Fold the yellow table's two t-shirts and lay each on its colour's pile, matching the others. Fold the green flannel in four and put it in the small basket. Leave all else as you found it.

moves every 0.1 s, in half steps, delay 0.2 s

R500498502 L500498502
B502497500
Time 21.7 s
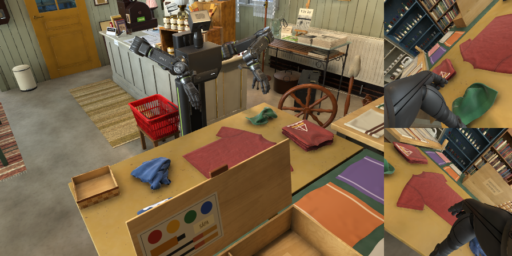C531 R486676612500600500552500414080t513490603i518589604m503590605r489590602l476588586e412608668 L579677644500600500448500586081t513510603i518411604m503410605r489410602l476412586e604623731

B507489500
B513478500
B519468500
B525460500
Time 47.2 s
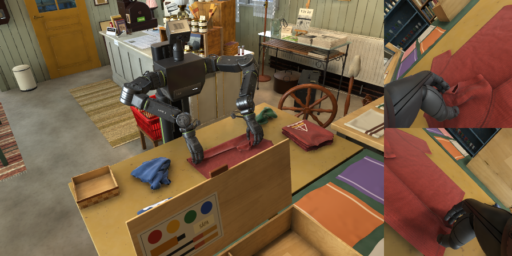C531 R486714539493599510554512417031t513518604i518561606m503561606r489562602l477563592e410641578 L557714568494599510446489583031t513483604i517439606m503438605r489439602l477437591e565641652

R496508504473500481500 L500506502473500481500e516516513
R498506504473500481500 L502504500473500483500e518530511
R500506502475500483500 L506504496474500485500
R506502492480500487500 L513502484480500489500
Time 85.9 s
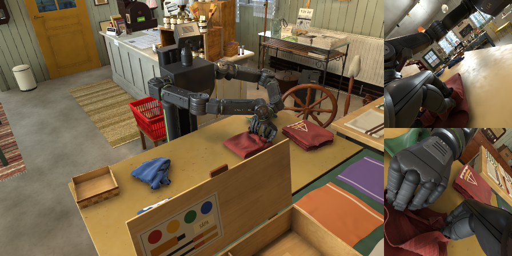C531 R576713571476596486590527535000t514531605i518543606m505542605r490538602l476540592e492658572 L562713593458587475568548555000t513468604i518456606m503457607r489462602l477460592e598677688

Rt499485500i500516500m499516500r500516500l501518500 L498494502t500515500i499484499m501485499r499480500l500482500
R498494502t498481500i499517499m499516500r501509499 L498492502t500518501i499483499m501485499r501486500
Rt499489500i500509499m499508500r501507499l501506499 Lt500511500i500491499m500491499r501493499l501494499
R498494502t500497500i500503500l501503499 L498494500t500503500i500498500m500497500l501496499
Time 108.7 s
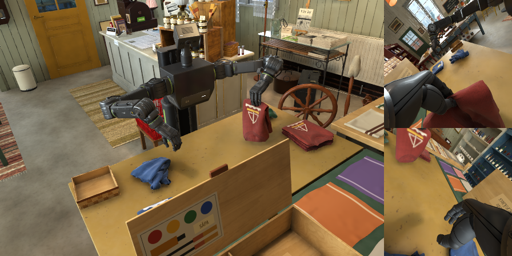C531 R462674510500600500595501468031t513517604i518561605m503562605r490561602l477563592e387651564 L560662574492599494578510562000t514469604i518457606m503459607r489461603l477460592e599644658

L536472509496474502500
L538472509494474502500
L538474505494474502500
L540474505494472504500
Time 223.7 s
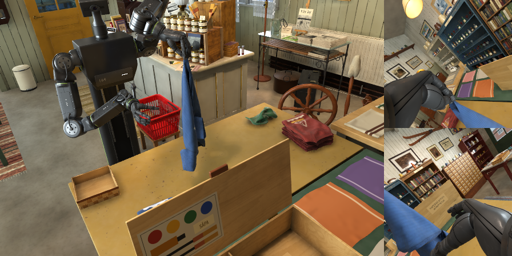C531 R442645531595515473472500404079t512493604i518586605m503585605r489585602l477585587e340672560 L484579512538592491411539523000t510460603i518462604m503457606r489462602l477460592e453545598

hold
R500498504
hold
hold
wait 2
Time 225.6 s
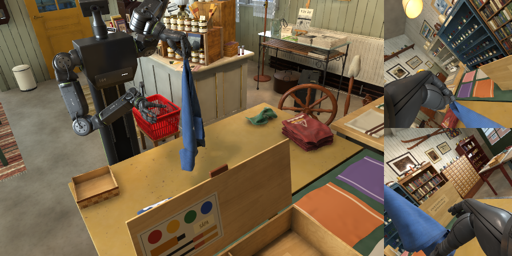C531 R451644533593513466466500406080t512490603i518588605m503589605r489590602l477585587e351672564 L484580512538592491411539523000t510460603i518462604m503457606r489462602l477460592e453545598

R544498501498510498500e551474480
R544498499498510496500e551470472
R544498497500508496500e549468470
R542498495500506498500e547466470
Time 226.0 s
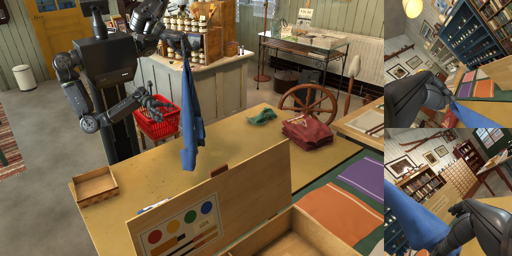C531 R458644533591511461461499408080t512490603i518588605m503589605r489590602l477585587e360670565 L484579512538592491411539523000t510460603i518462604m503457606r489462602l477460592e453545598

R540498493500504500500e543466469
R538500491e537464469
R536502489e533466471
R532502487e531466475
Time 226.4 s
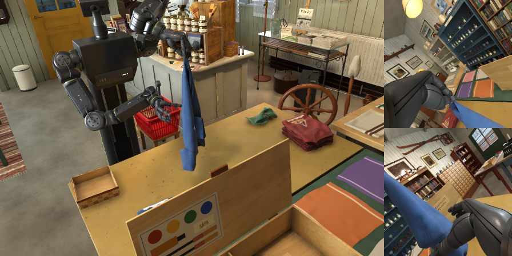C531 R466644532590510457457500410080t512490603i518588605m503589605r489590602l477585587e368664559 L484580512538592491411539523000t510460603i518462604m503457606r489462602l477460592e453545598

R530502487e527470479
R528502487e525474483
R526502489e524476487
R524502489e522476489
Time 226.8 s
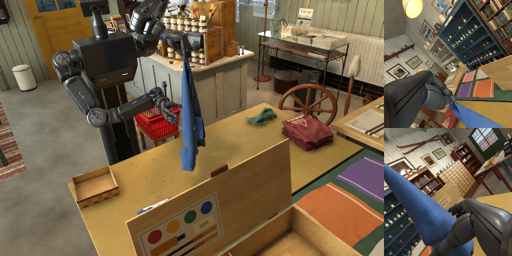C531 R473644529590510456456500410080t512490603i518588605m503589605r489590602l477585587e374658555 L484579512538592491411539523000t510460603i518462604m503457606r489462602l477460592e453544598

R518500491e516480491
R508500494
hold
hold
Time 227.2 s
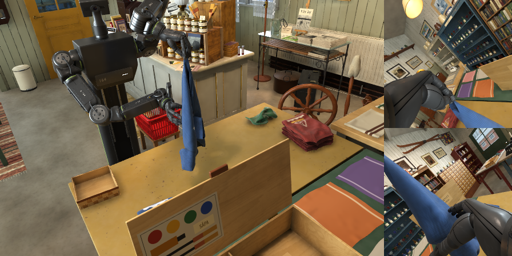C531 R478645527590510457456500410080t512490603i518588605m503589605r489590602l477585587e378654553 L484579512538592491411539523000t510460603i518462604m503457606r489462602l477460592e453545598

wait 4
R496500500
hold
hold
hold
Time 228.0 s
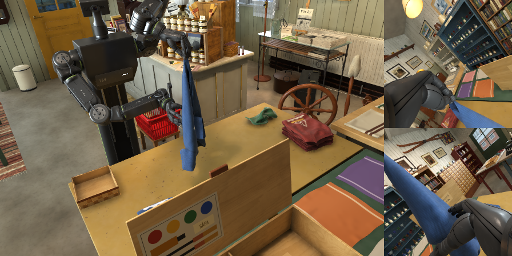C531 R479645526590510457457500410080t512490603i518588605m503589605r489590602l477585587e378653552 L484580512538592491411539523000t510460603i518462604m503457606r489462602l477460592e453545598

R498498502t500503501i500497501m500498500r500497500l499497502
Rt500506501i500495501m500496500r500495500l499495503
Rm500495500e504490492
R498498500t500506501i500498500m500495500r500496500l500496502
R498498500t500505500i500501499m500495500r500496500l501497501
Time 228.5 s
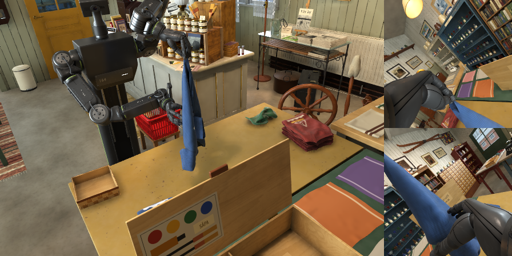C531 R479645526590510457457500410077t513494604i517583606m503586605r489586602l476581589e378653552 L484580512538592491411539523000t510460603i518462604m503457606r489462602l477460592e453545598

Ri500503499m500495500r500496500l501496501
Rt500503500m500495500r500496500l500497501
Rt500504500i500504498m500495500r500496500l500493501
Rt500504500i500508498m500495500r500496500l500493501
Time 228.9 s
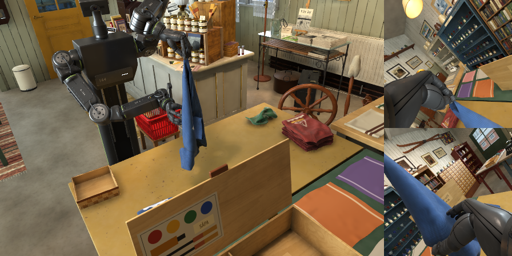C531 R479645526590510457457500410066t513500605i517579607m503580605r490581602l477576591e378652551 L484580512538592491411539523000t510460603i518462604m503457606r489462602l477460592e453544598

Rt500504500m500495500r500496500
Rt500504500m500495500r500496500l500496500
Rt500504500m500495500r500496500l500496500
Rm500495500r500496500l500496500
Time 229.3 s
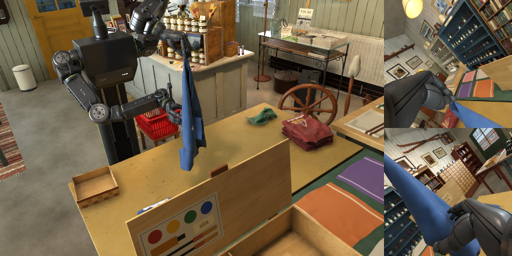C531 R479645526590510457457500410062t513504605i517586605m504574605r490576602l477569592e378652551 L484580512538592491411539523000t510460603i518462604m503457606r489462602l477460592e453544598

Rt500503500m500495500r500495500l500496500
Rt500503500m500495500r500495500l500496500
Rt500503500m500495500r500495500l500496500
Rt500504500m500495500r500495500l500496500
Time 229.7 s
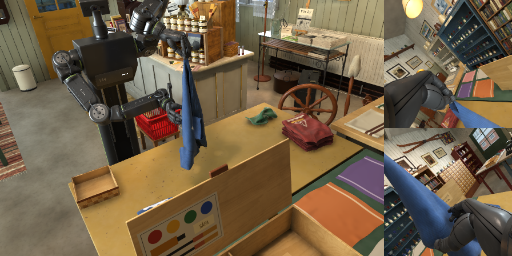C531 R479645526590510457457500410056t513508605i517587605m504567605r490571602l477564592e378652551 L484580512538592491411539523000t510460603i518462604m503457606r489462602l477460592e453544598

Rt500504500m500495500r500495500l500496500
Rt500504500m500495500r500495500l500495500
Rt500504500m500495500r500495500l500495500
Rt500504500m500495500r500494500l500494500
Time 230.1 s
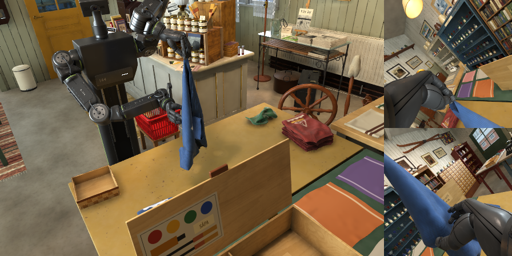C531 R479645526590510457457500410048t513513605i517587605m504561605r490564602l477559592e378652551 L484580512538592491411539523000t510460603i518462604m503457606r489462602l477460592e453544598

Rt500504500m500495500r500494500l500494500
Rt500504500m500495500r500494500l500494500
Rt500505500m500494500r500494500l500494500
Rt500505500m500494500r500494500l500494500
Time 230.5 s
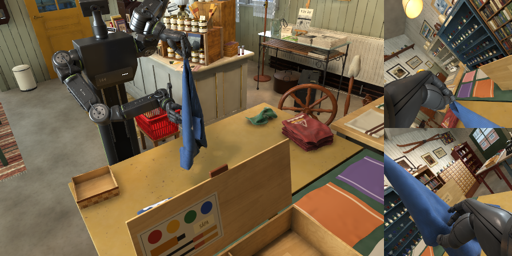C531 R479645526590510457457500410041t513517605i517587605m504555606r490557602l477551592e378652551 L484580512538592491411539523000t510460603i518462604m503457606r489462602l477460592e453544598

Rt500505500m500494500r500494500l500494500
Rt500505500m500494500r500494500l501494500
Rt500505500m500494500r500494500l501495499
Rt500505500m500494500r500494500
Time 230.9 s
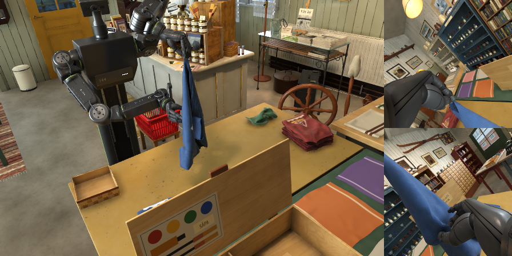C531 R479645526590510457457500410031t513523605i517587605m504547606r490550603l476544592e378652551 L484580512538592491411539523000t510460603i518462604m503457606r489462602l477460592e453544598

Rt500506500m500494500r500494499
Rt500506500m500495499r500494499
Rt500506500r500495500
Rt500507499
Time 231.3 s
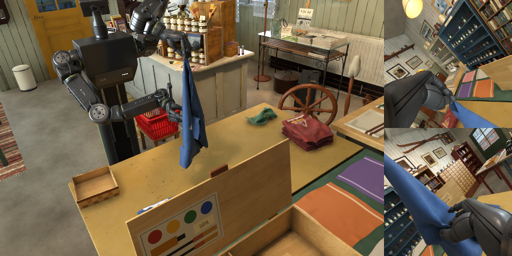C531 R479645526590510457457500410022t513529605i517587605m504541606r490542602l477540591e378652551 L484580512538592491411539523000t510460603i518462604m503457606r489462602l477460592e453544598

Rt500509499
hold
Rr499504500l499503501
Rt501520492i500491502m501492496r500519500l499515501
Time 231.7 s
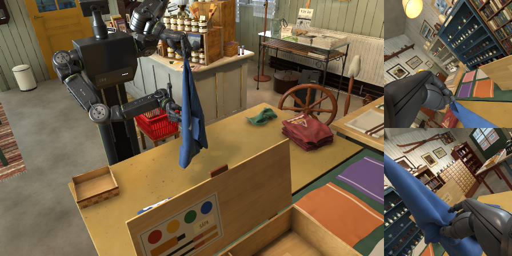C531 R479645526590510457457500410019t513532606i517587605m503542607r490538602l477540591e378652551 L484580512538592491411539523000t510460603i518462604m503457606r489462602l477460592e453544598

Rt503533481i500482503m501487493l500518500
Rt505540471i500476502m502484490
Rt502530477r500504500
R500498500t500512491i500489500m501492495
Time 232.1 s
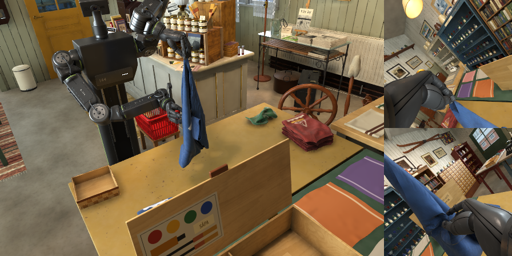C531 R479645526590510457457500410000t518552598i517573608m504538605r489555602l476555592e378652551 L484580512538592491411539523000t510460603i518462604m503457606r489462602l477460592e453544598

Rm500497499
hold
hold
R500498500
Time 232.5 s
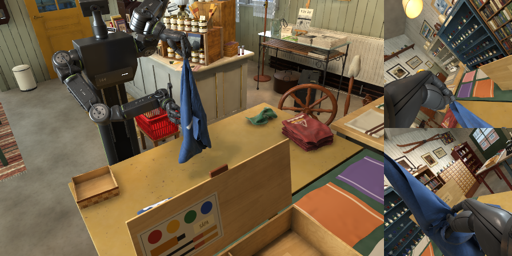C531 R479645526590510457457500410000t518560593i517572608m505528599r489557603l477558591e378652551 L484580512538592491411539523000t510460603i518462604m503457606r489462602l477460592e453544598

hold
hold
hold
R498500502
